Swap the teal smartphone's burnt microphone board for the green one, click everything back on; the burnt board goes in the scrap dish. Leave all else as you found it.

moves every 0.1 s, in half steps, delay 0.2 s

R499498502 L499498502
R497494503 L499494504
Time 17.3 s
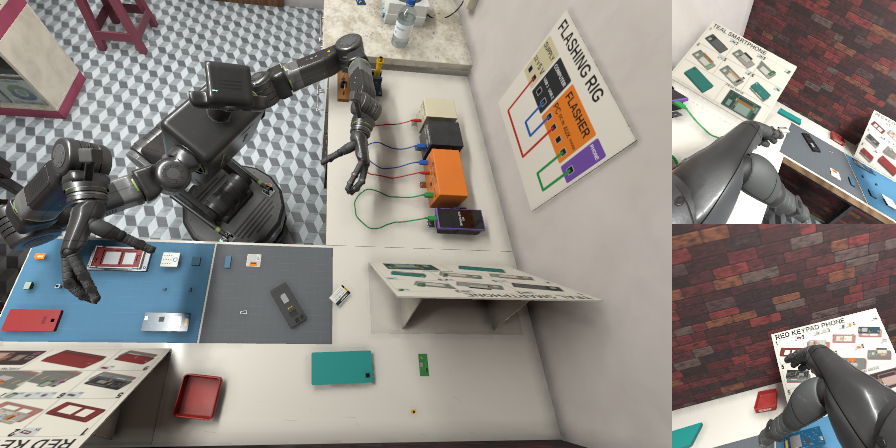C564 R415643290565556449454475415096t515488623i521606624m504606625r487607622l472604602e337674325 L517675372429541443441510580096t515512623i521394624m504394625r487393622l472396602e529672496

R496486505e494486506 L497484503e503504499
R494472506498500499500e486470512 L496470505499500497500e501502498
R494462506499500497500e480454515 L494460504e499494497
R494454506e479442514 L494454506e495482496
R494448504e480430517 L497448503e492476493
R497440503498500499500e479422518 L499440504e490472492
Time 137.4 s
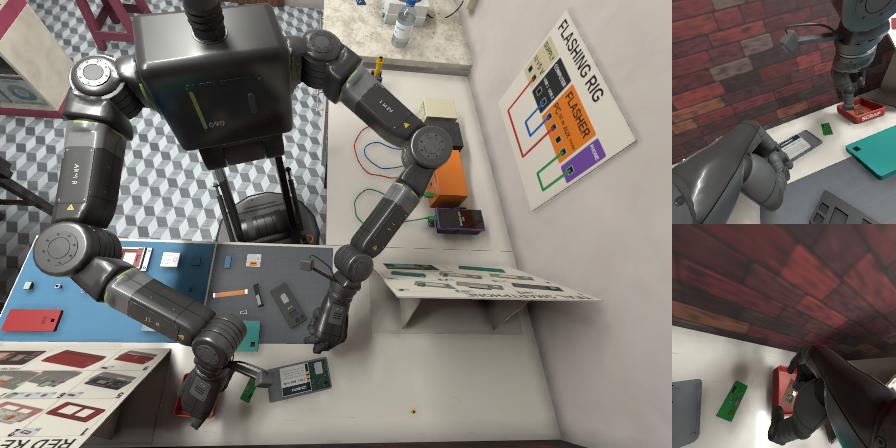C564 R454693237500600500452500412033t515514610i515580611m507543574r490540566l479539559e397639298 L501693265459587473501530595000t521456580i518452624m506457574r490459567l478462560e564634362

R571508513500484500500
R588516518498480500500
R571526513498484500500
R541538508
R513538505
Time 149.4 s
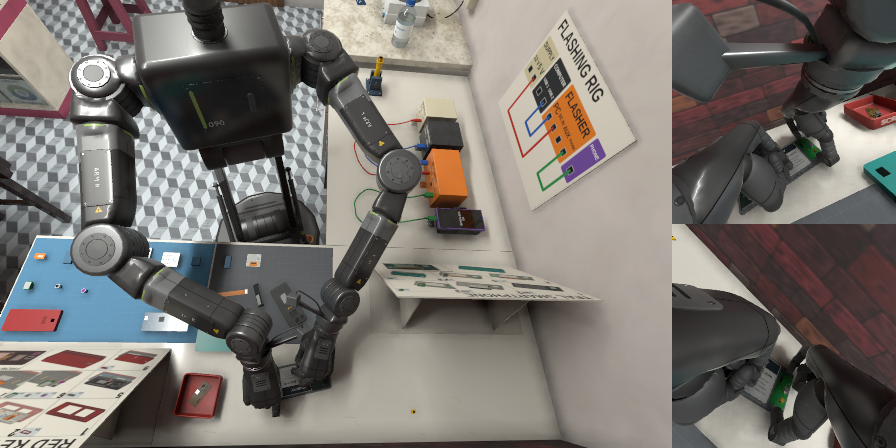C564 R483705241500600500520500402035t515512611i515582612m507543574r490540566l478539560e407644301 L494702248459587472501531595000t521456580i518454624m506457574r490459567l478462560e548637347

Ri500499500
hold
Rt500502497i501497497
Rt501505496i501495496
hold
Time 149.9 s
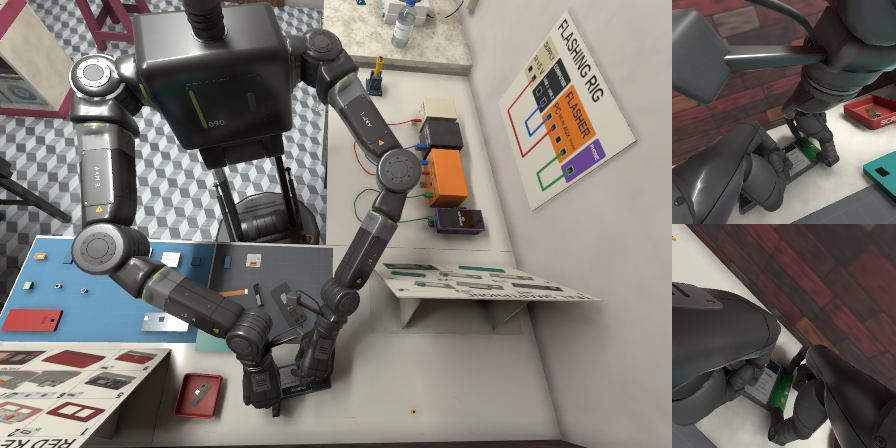C564 R483705241500600500520500402035t515512611i515581612m507543574r490540566l478539560e408644301 L494702248458587472501531595000t521456580i517452624m506457574r490459567l478462560e548637347

Rt501505498i501496499
Rt501500500i500499500
Rt500502500i500497500m500500499r500500498l501501499
Rt499503500i500496499m500500497r500500497l501500497
R500500502t500504499i501495498
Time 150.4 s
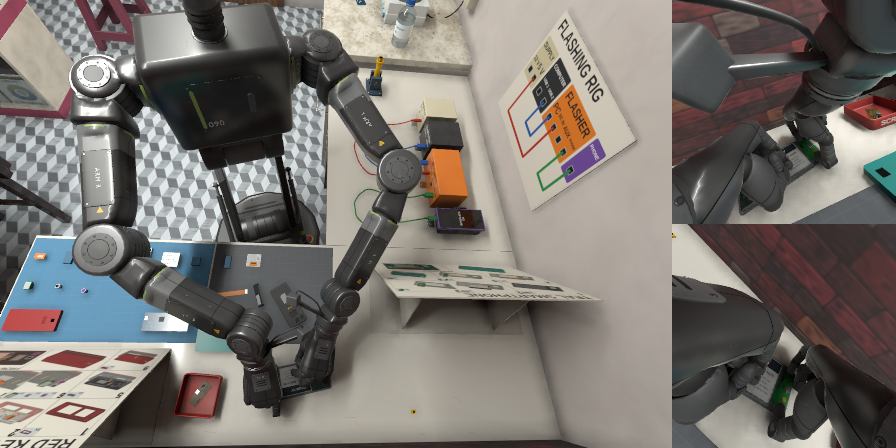C564 R483706241500600500520500402029t516517607i516578608m507543574r490540566l478539560e408644301 L494702247458587472501531595000t521456580i517453624m506457574r490459567l478462560e548637347

R501500502t500505499i501494499m500500497r500500497l501500497
Ri501495499m500500497r500500497l501500497
R503500503m500500497
Rm500500497r500500497l500500498
hold
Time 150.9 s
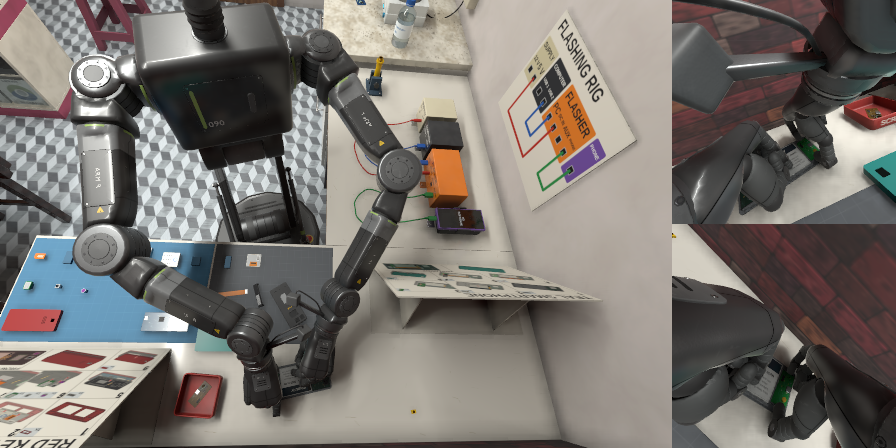C564 R483706241500600500520500402028t516517607i516577607m507543570r490540562l479539556e408644301 L494702248458587472501531595000t521456580i517452624m506457574r490459567l478462560e548637347

Rm500500497r500501498l500501498
hold
hold
R501500502t501504499m500501499r500501499l500501499
R503500503
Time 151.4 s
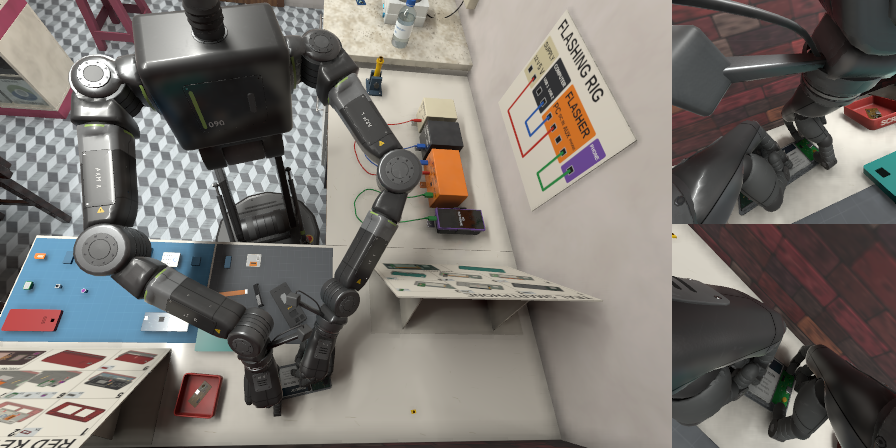C564 R483706241500600500521500402028t515517607i516578608m507543565r490540559l479540553e408645301 L494702247458587472501531595000t521456580i517452624m506457574r490459567l478462560e548637347

hold
Rr499501499
hold
hold
R500498502
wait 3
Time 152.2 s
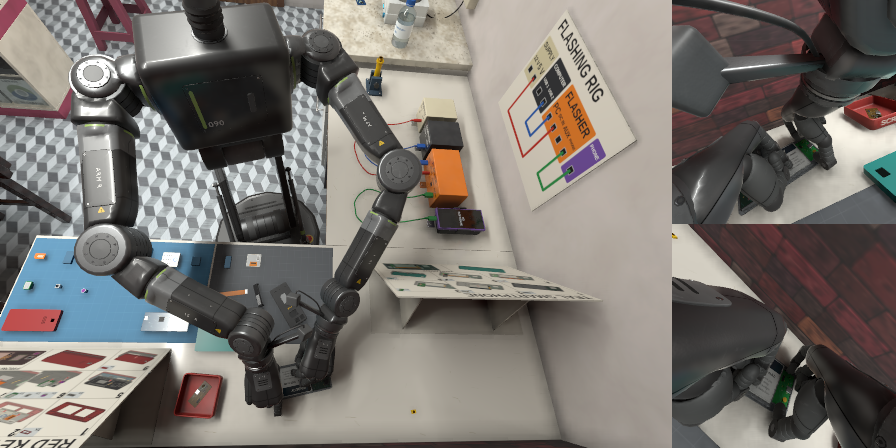C564 R484706241500600500521500402029t515517607i516578608m507544565r490542557l478541552e408645301 L494702248458587472501531595000t521456580i517452625m506457574r490459567l478462560e548637348

Li500500499
hold
Li500502499
hold
Rt501503499i500496499 Li500504499
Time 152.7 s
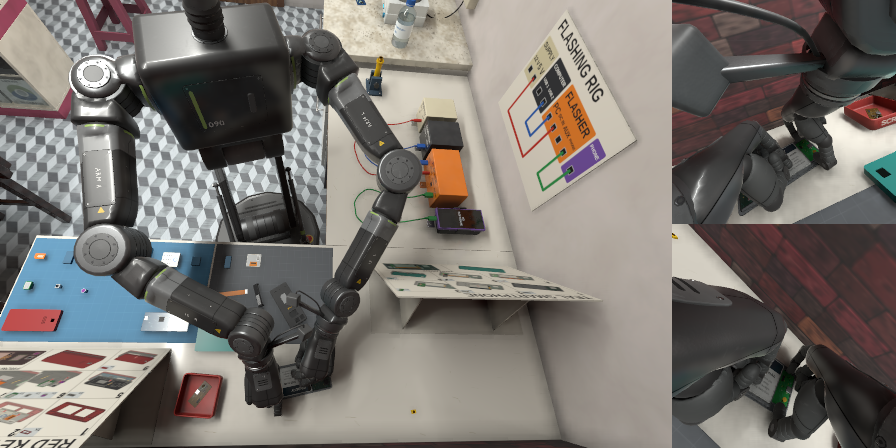C564 R484706241500600500521500402029t516517607i516578608m507544565r490542557l478541552e408645301 L494702247458587472501531595000t521456580i517451624m506457574r490459567l478462560e548637348

Rt500501500i500499500 Li501505499
Rt500499500i500501500 Li501506498
Rt500498500i500502501 Li501507497
Rt500497501i500503503 Li501505498
Rt499497502i499503504 Li501505498
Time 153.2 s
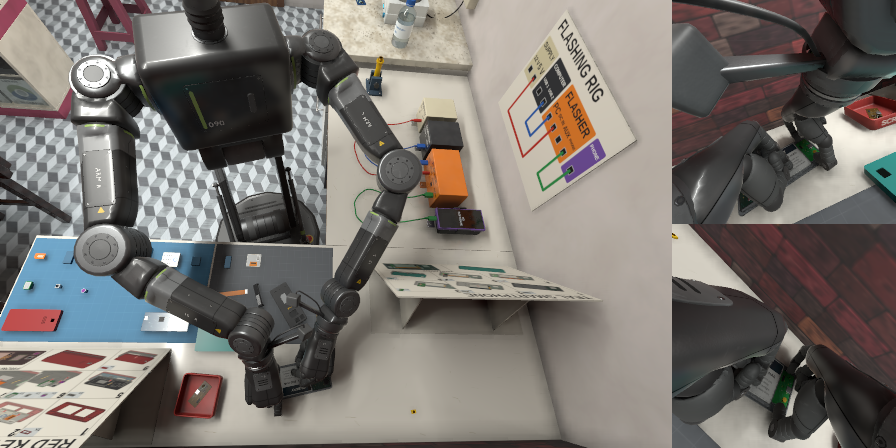C564 R484706241500600500521500402029t515517607i516578608m507544565r490542557l478541552e408645301 L494702247458587472501531595000t521456580i518454624m506457574r490459567l478462560e548637347

Rt499496503i499504505 Li501505498
Rt499498502i499505505
R496502499i500506505 Li500503499
R496500499i499507504 Li500502499
R496496499 Li500501499
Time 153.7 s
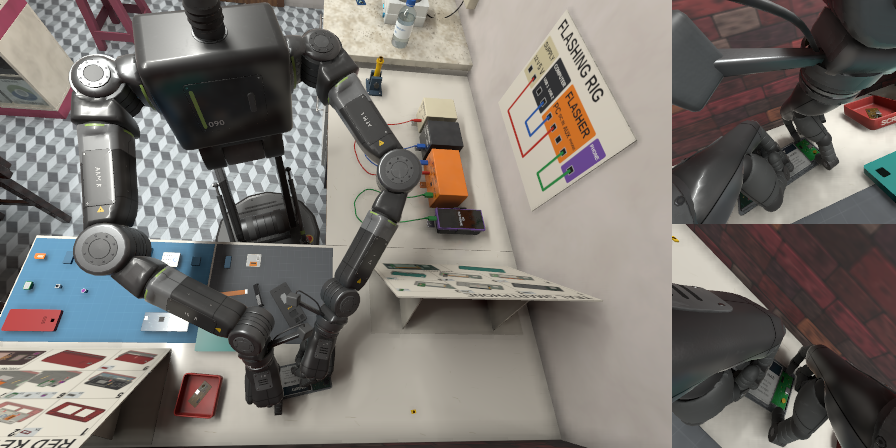C564 R484705241500600499521499402034t514512610i516579612m507544565r490542557l478541552e408644301 L494702248458587472501531595000t521456580i518457623m506457574r490459567l478462560e548637347

R494486499i499507502 Li500499500
R494478499 Li499498500
R496480501t500499501i500501499m500500501r500500501l500500501 Li499497501
Ri500496497m500499505r500500503l500499504 Li499496501
Ri500495497m500500506r500499504 Li499496501
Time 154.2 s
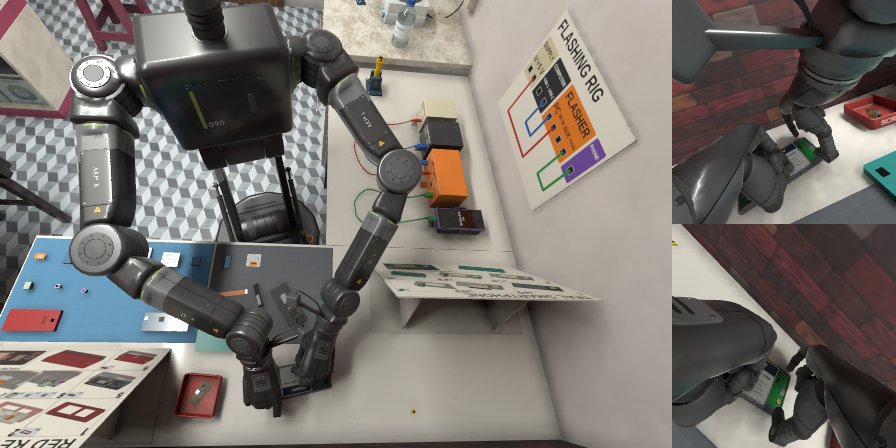C564 R483702241500600500521500402038t514512610i515586615m507544565r490542557l478541552e407643300 L494702248458587473501531595000t521457581i518457623m506457574r490459567l478462560e548637347

Rt501500500m500500506l500499502 Li499496501
Rt501501499m500500505r500499506l501499505 Li499495501
R486490505t502506495i501494495l501499504
R470476513t502512496i502489496 Li499494501
R442470525500502500500t502511497i502489497
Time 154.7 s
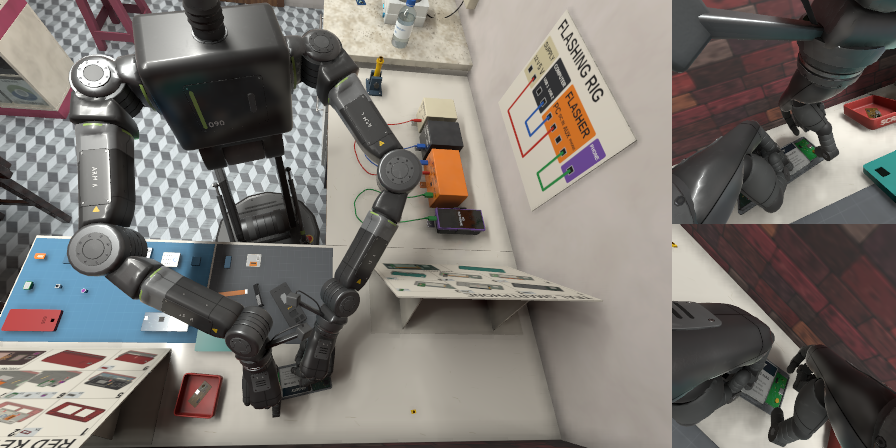C564 R483702241500600500521500402035t515512610i515581612m507544573r490540564l479539558e407643300 L494702248458587473501531595000t521457580i518455623m506457574r490459567l478462560e548637347

R419474536t501511499i501491499 Li499496501
R405482549500504500500t501508500e392492496
R404486563t500503500i500499499 Li499496501
R415492578502504500500t499495499i500498499m500500499r500500499l500500499 Li499497501
R426496591502504500500t499496500i500497500m500500501r501500500l501500500
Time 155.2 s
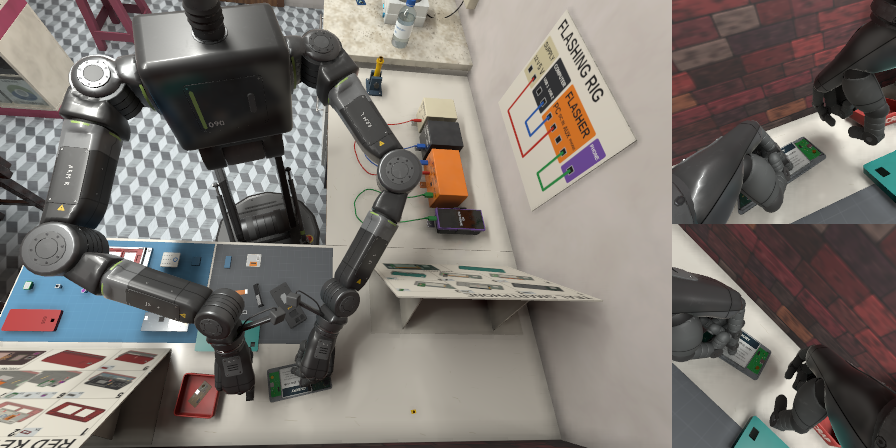C564 R467697249500600499519499402013t517528607i517568608m507544574r490540566l479539560e389641299 L494702248458587472501531595000t521456580i518454624m506457574r490459567l478462560e548637348

R440498600502504500500t500501500r501500500l501500500e432504516 Li499495501
R449500607t501503500r500500501l500500501e444504517
R456502609502504500500t501504500e455506516 Li498495502
R459504605t500501499i500498499m500500499r499500500l500500499e465512516 Li498494502
R464506596501504502500t501503499i501496499m500500497r500500497l500500497e474512512
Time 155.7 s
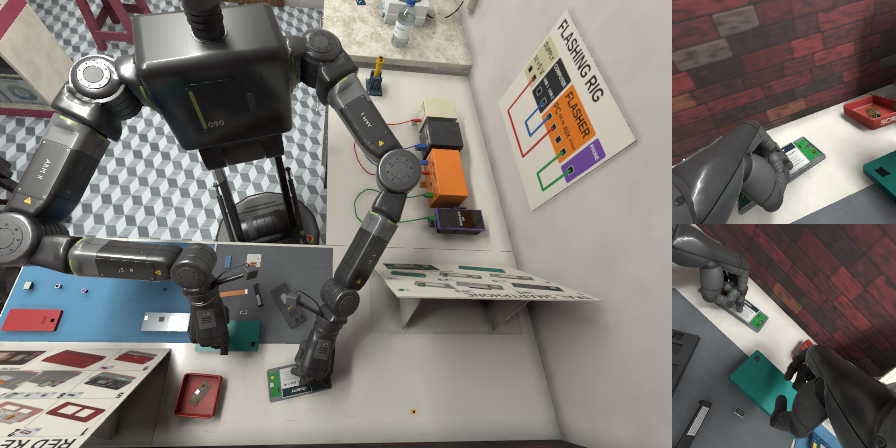C564 R452696272500600499516499401012t517527606i517565608m507543575r490540566l479539560e370642304 L494702248458587473501531595000t521456580i517454624m506457574r490459567l478462560e548637347

R469510583t500499500i500499500m499500500r500500499l501500500e483512510 Li499496501
R478516563t500502500i500498500m500500499r500500499l500501500 Li499496501
R486526538t500500501i500502501m500500502r500500502l500500502 Li499497501
R493524519l500500501
R498514508 Li499500500
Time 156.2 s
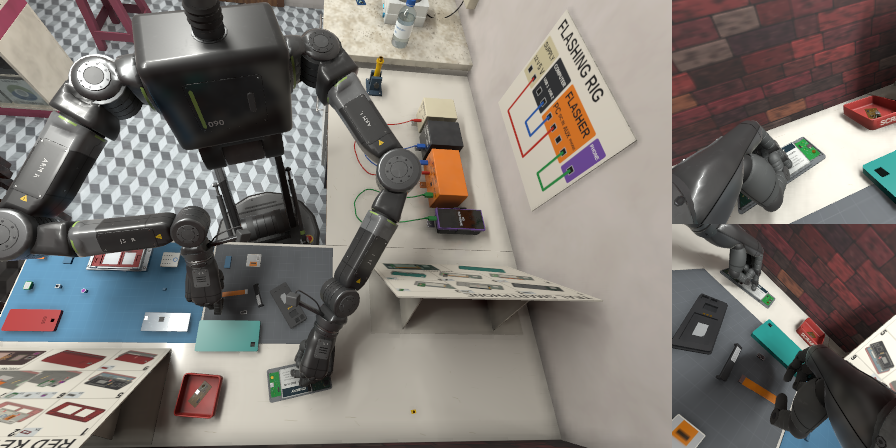C564 R446699292500600500514500401009t517529606i518562607m506543573r490540565l479539559e364644307 L494702248458587472501531595000t521456580i517451625m506457574r490459567l478462560e548637347

Li499498500
hold
Li499499500
Li498494502
Li499500500
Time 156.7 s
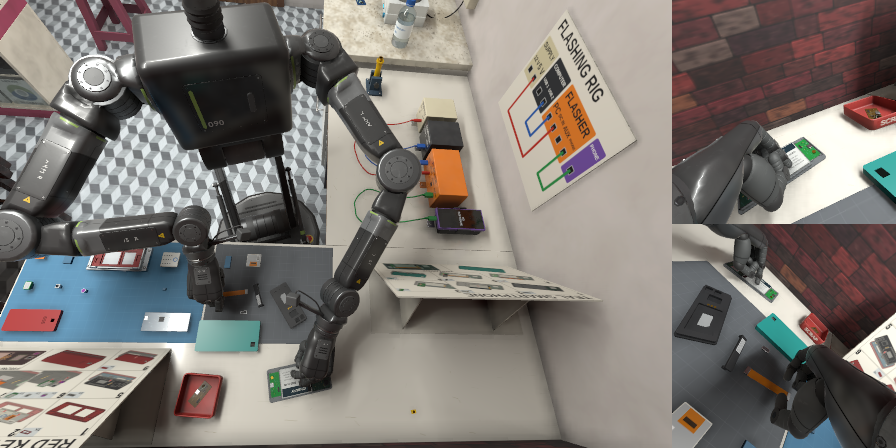C564 R445701294500600500514500401010t518529607i518564608m506543574r490540566l479539560e363646308 L494702248458587472501531595000t521456580i517450625m506457574r490459567l478462560e548637347

R502498500
hold
R502500499 Li500502499
R502498500 Li500503499
Li500504498
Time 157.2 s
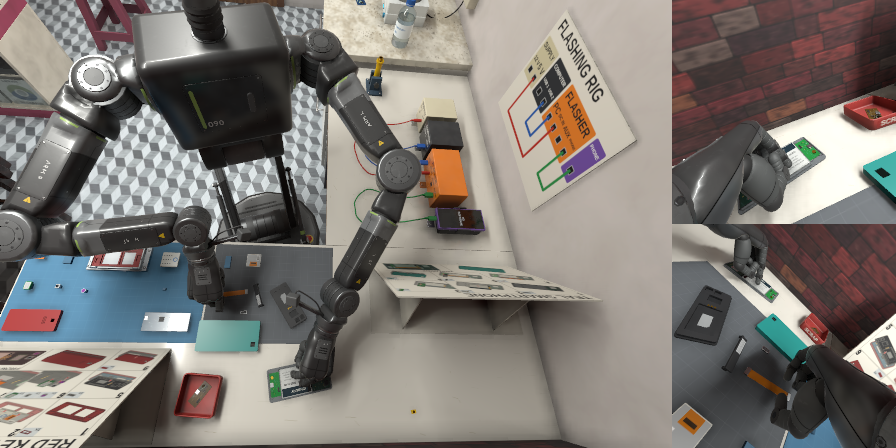C564 R445701293500600500514500401010t518529607i518564608m506543574r490540566l479539560e363646308 L494702247458587472501531595000t521456580i517449625m506457574r490459567l478462560e548637347

Li501505498
R501500502500502500500 Li501506498
R502510500500506500500 Li500501500
R502518500500508500500 Li501507498
R500522500498508500500 Li501505498
R500520500 Li501507497
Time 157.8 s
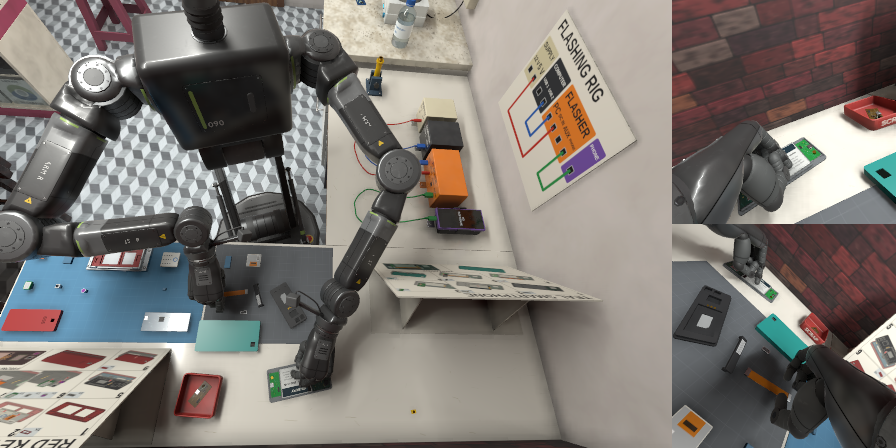C564 R446702293500600500512500401010t518529607i518564608m506543574r490540566l479539560e364647308 L494702247458587472501531595000t521456580i517452624m506457574r490459567l478462560e548637347

R500516500 Li501508497
R500512500500502500500 Li501506497
R500506502 Li501506497
Li501506497
Ri499501500 Li501506497
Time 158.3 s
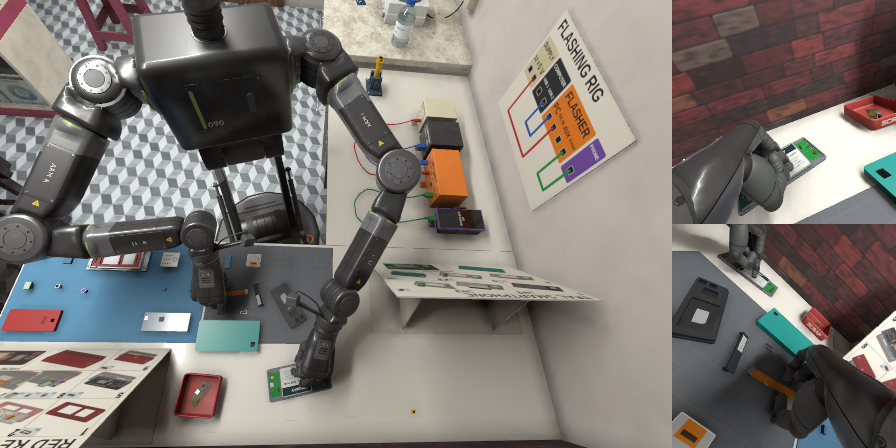C564 R446707293500600500508500400010t518529607i518564608m506543574r490540566l479539560e365650309 L494702247458587472501531595000t521456580i518457623m506457574r490459567l478462560e548637347

Li501506498
hold
hold
Li500501499
R500500502 Li500500499
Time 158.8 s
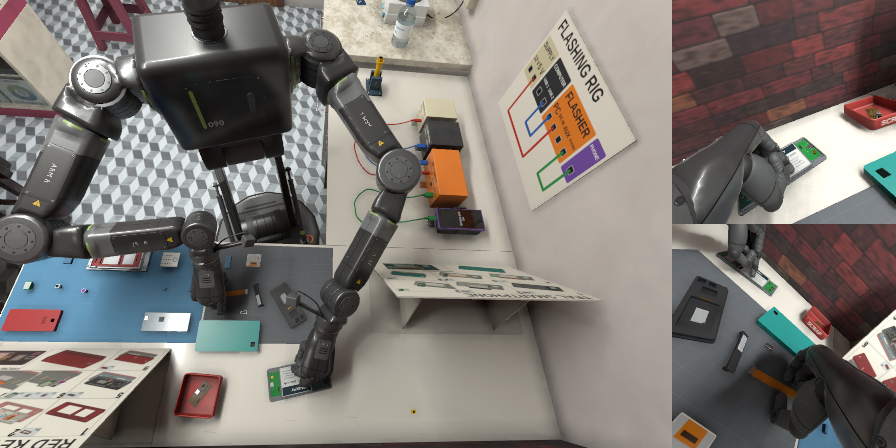C564 R446707293500600500508500400010t518529607i518565607m506543574r490540566l479539560e365650309 L494702247458587473501531595000t521456580i519460621m506457574r490459567l478462560e548637347

Li500500499
Ri500500501 Li500499500
hold
hold
hold
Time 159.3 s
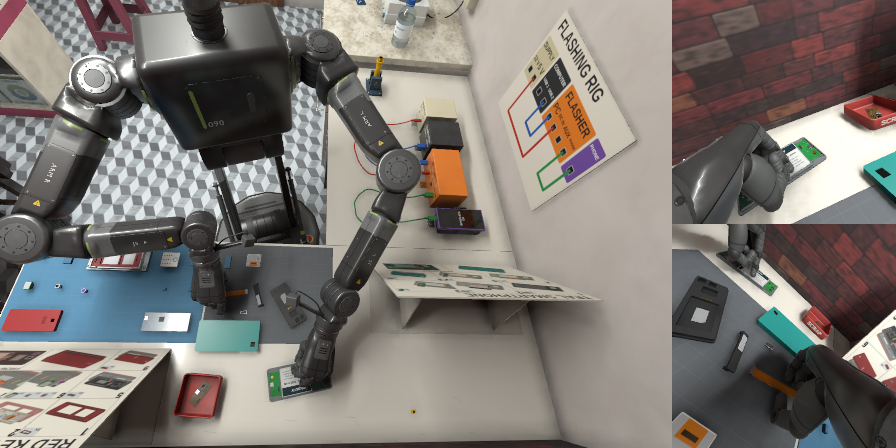C564 R446707293500600500508500400010t518529607i518565608m506543574r490540566l479539560e365650309 L494702248458587473501531595000t521456580i519459622m506457574r490459567l478462560e548637347

Rt500504500i500497501
Rt500505500i500495500
R500502502
Ri501495500
Rt500501500i501495500
Rt500501500
Rt500502500i500496501 Li499500500
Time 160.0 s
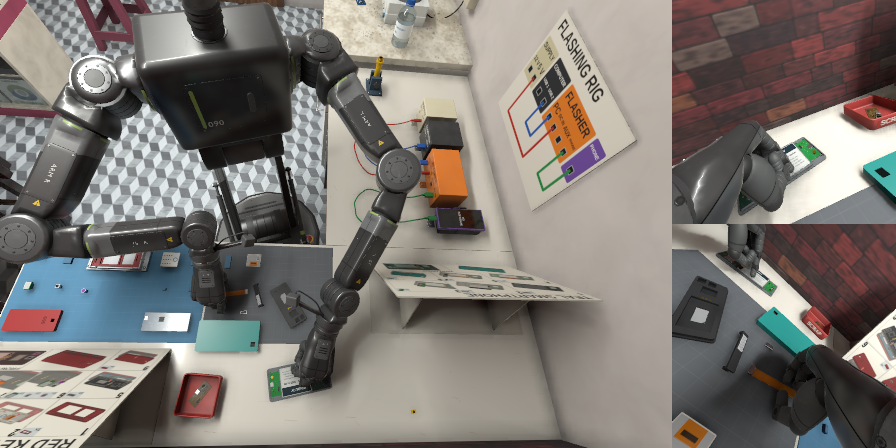C564 R446707293500600500508500400003t518534607i518560607m506543574r490540566l479539560e365650309 L494702248458587473501531595000t521456580i519459622m506457574r490459567l478462560e548637347

Rt500499499i500499500
Rt500502498i500498498m500500497r500500498l500500498
Ri500497498r500500497l501500497
R500500502t500504499m500500497
R500496502m500500497r500500497l501500497
R500494502i501497499m500500497r500500497
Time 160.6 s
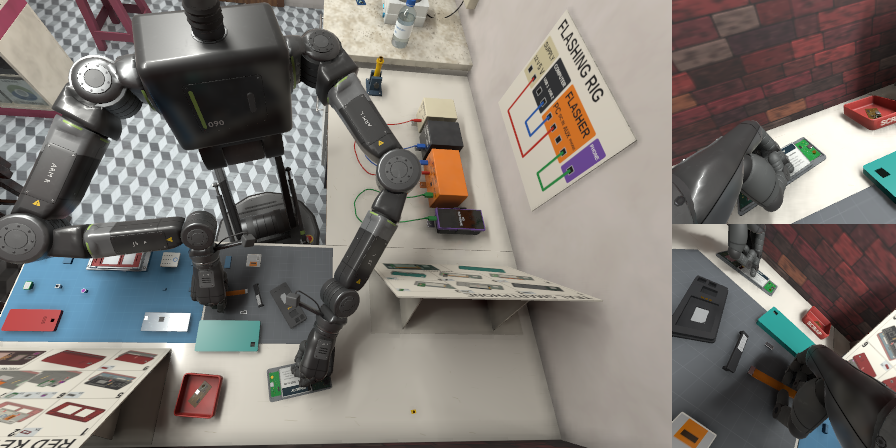C564 R446707293500600500508500400001t517534605i519557607m507543572r490540565l479539558e365650309 L494702247458587473501531595000t521456580i518459622m506457574r490459567l478462560e548637347

R500490500t501503499i501496499m500500497l500500498 Li499499500
R500484500m500500497r500500497l500500498
R500478502
R501476502m500500497r500501498l500501498
R501482502
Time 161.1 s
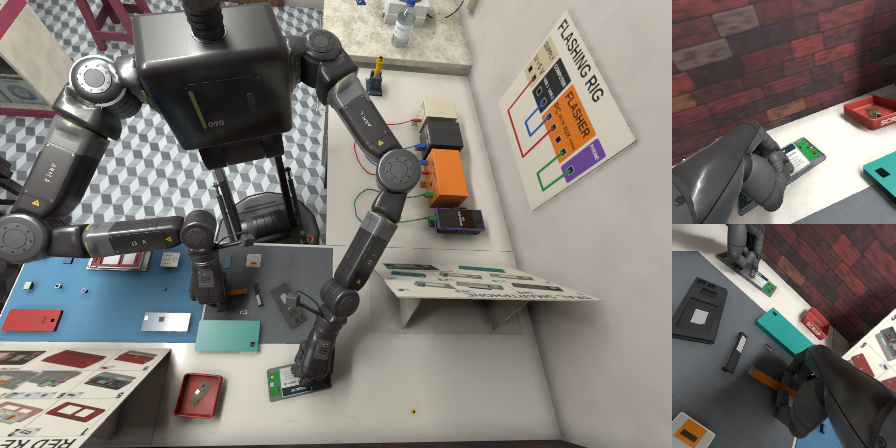C564 R446706293500600500508500400000t518535606i519556608m507544568r490540561l479539555e365650308 L494702247458587473501531595000t521456580i518459621m506457574r490459567l478462560e548637347

R502490500
Rm500501499r499501499l500501499 Li500501500
hold
hold
hold
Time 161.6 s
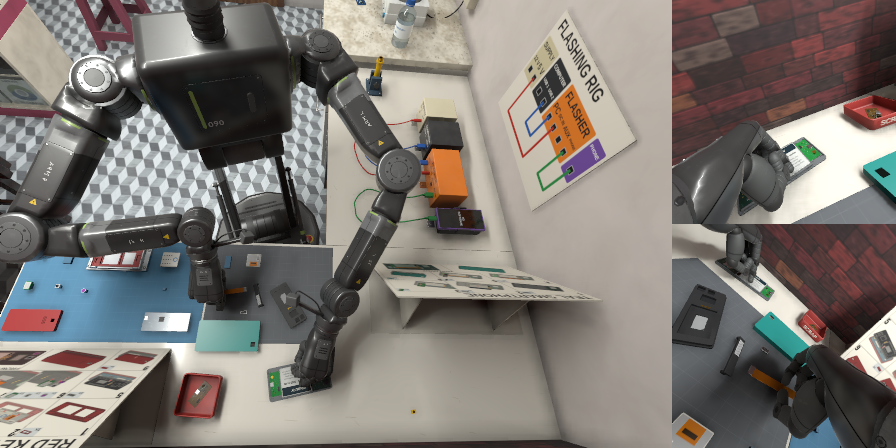C564 R446702293500600500508500400000t518535606i519556608m507544565r490541559l479540553e365649308 L494702247458587473501531595000t521456580i518459621m506457574r490459567l478462560e548637347

R502496500 L501506504
R510482492e504486491 L500498506
R522468479500498500500e518478486 L500486506i500499500
R542468457e532480481 L506466516499498498500
R561482439500498500500e550488480 L515448531497496495500i499496502
R572492427500498500500 L530448561494492492500i499494503
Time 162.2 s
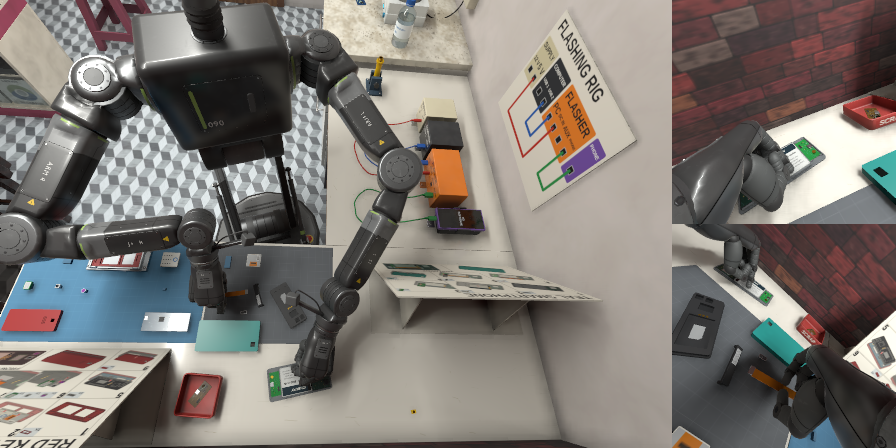C564 R448699290500600500509500400000t518535606i519556608m507544564r490542558l478541552e366646307 L494701248459587473501530595000t521456580i519459621m506457574r490459567l478462560e548636348

R577494422 L543454585488488489500i499494503
R578494420500498500500 L551460601484484488500
R575496422498498500500e573492487 L553458604485484486500e565526605
R576496418499496498500e577490490 L552458606485484486500e557512603
R574496419e580490493 L551460603487484486500e550502599
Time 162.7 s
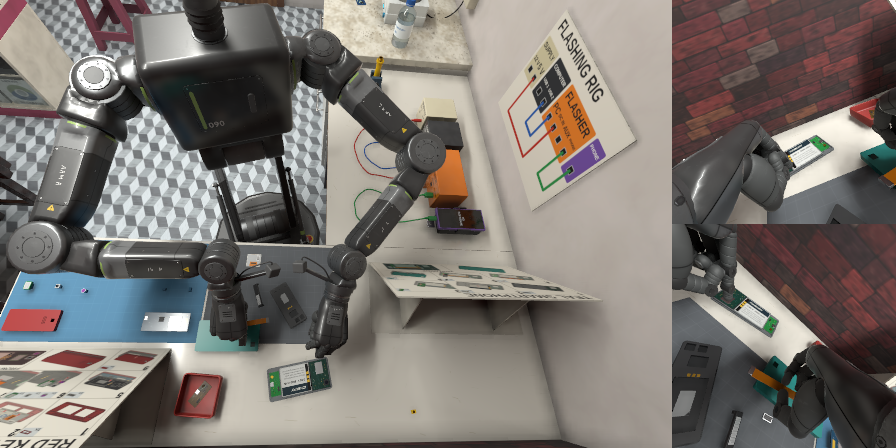C564 R464698271499600501510501401000t518535606i519556608m507544564r490542558l478541552e380645302 L504690264468587462495538592000t521456580i517452625m506457574r490459567l478462560e563641363

R574496419e587492499 L546466596486486488500e540500595
R574496419498498500500e592490504 L542468589488486489500
R570496425e593490509 L535472577490488489500
R562500433498498500500e589492514 L527480564492490492500
R551506443e580496518 L521484548493494494500
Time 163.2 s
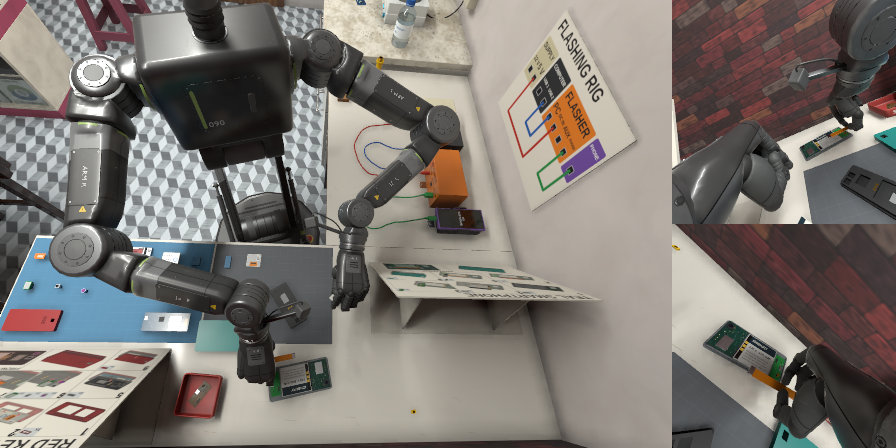C564 R483697249499600501512501401000t518535606i519556608m507544565r490542558l478541552e405642300 L519680287484584448487550585000t521456580i517452624m506457574r490459567l478462560e577641390

R541514452e571500522 L514488534497496495500
R521524474e546508515 L506492518
R507528489
R498522500498498500500 L496498501500500500500
L496498501
